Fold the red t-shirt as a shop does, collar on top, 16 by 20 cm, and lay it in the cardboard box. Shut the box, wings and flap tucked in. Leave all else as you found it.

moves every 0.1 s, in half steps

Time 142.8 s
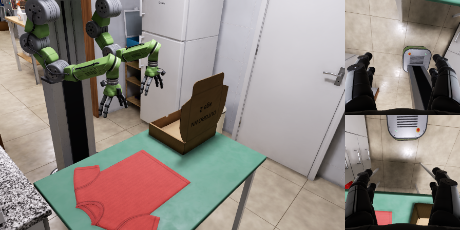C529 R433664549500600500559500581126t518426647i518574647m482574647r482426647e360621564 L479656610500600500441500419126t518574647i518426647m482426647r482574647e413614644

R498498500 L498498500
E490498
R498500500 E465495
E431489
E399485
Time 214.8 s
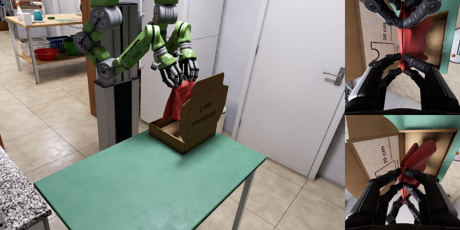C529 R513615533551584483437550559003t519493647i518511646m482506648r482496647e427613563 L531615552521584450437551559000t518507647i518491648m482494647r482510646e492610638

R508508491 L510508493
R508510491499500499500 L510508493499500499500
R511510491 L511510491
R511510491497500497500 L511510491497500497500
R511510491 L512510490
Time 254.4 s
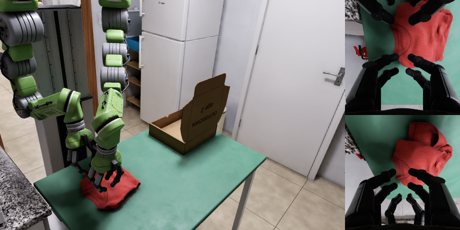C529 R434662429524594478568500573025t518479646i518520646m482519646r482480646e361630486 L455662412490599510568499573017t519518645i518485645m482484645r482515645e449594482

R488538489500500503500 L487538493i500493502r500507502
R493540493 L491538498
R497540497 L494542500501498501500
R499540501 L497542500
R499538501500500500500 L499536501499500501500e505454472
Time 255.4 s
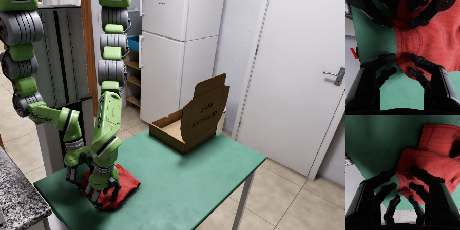C529 R433678427523595478568500573027t518478647i518521646m482522647r482478646e359630488 L452677410488599511568500574027t519521646i518478647m482478646r482522646e450585474

hold
hold
hold
hold
R502498504
hold
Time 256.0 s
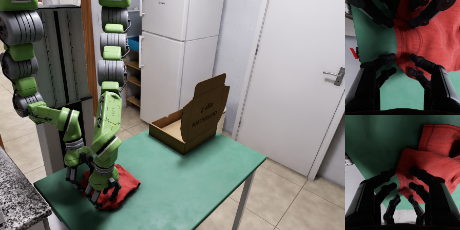C529 R433678427523595478568500573027t518478647i518521646m482522647r482478646e359630488 L452677410488599511568500574027t519521646i518478647m482478646r482522646e450585474

hold
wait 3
R500502503 L499500504
R500504503 L500502506
R500506503 L500502506
R500504503
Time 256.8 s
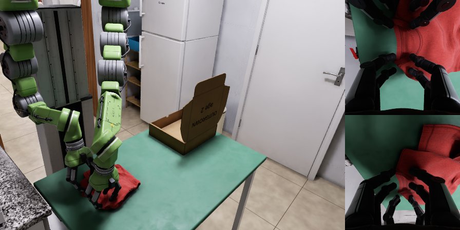C529 R433679427523595479568500573027t518478647i518521646m482522647r482478646e359630488 L452677410488599511568500574027t519521646i518478647m482478646r482522646e450585474

R500502503
L500498506
hold
hold
Le500486497
hold
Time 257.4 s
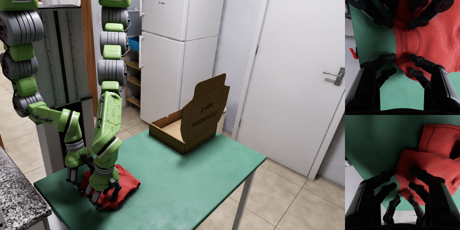C529 R433679427523595478568500573027t518478647i518521646m482522647r482478646e359630488 L452678410488599511568500574027t519521646i518478647m482478646r482522646e450584473

hold
hold
hold
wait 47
R500500503499500499500 L499504501497500497500e495536517
R500502503496500496500 L499510501494500495500e489568536
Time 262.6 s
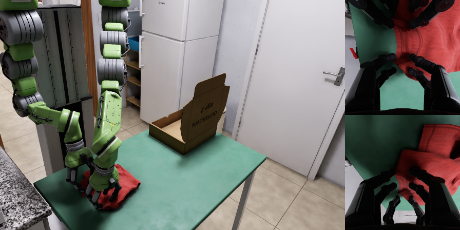C529 R433679427523595478568500573027t518478647i518521646m482522647r482478646e358630488 L452678410489599510568500574027t519521646i518478647m482478646r482522646e450585474

R499504504493500493500 L497514506491500492500e486574542
R499504504493500493500 L499512507491500489500e486558536
R497506506493500493500 L499512507491500489500
R499504504494500495500 L499512504491500492500
R500500503497500494500
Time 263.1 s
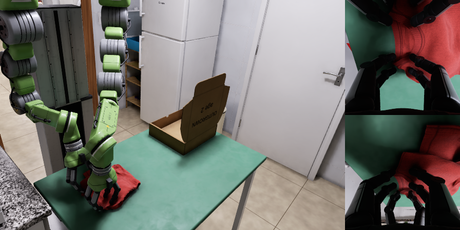C529 R433681427529592473568501573027t518478647i518521646m482522647r482478646e354629491 L452682410497600503568500574027t519521646i518478647m482478646r482522646e446601483

hold
hold
hold
hold
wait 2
L502496504
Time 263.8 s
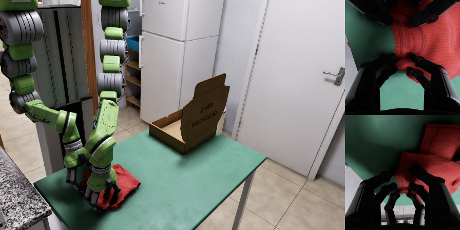C529 R433681427530591473568500573027t518478647i518521646m482522647r482478646e354629492 L452682410497600502568500574027t519521646i518478647m482478646r482522646e446601484

hold
hold
L499500504
hold
hold
R500500503
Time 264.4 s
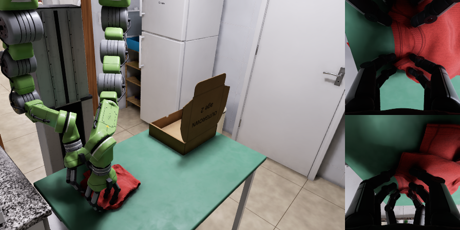C529 R433681427530591473568500573027t518478647i518521646m482522647r482478646e354629492 L452682410497600502568500574027t519521646i518478647m482478646r482522646e446602484

R501502501 L500502503
R501504501 L500504503
R501506501 L501504501
R500506503 L501502501
R500504503 L501502501
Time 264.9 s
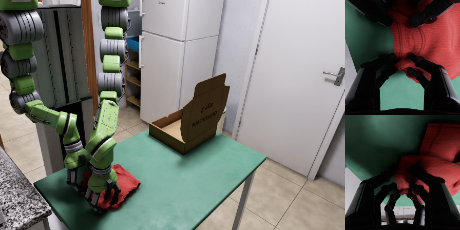C529 R433682427530591473568500573027t518478647i518521646m482522647r482478646e354629492 L453683410497600502568500574027t519521646i518478647m482478646r482522646e446601483

R501504501i500501501 L500504503
R500506500 L500504503
Ri500502501 L500504503
R499504501499500501500 Lt500501500
L500504503r500502501
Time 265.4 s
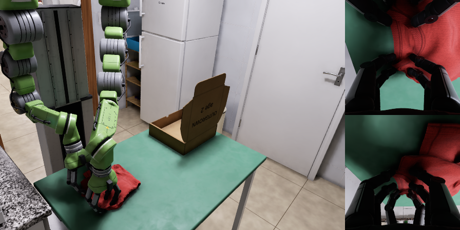C529 R433682427530591473568500573027t518478647i518521646m482522647r482478646e354629492 L453684410497600502568500574027t519522646i518478647m482478646r482521646e446600483

Ri500502502
L500504503500500500500
hold
R500506500i500503502
Lr500503501
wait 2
Rt500505500i500497501m500496500r500503500 Lt500497500i500504500m500503500r500498501
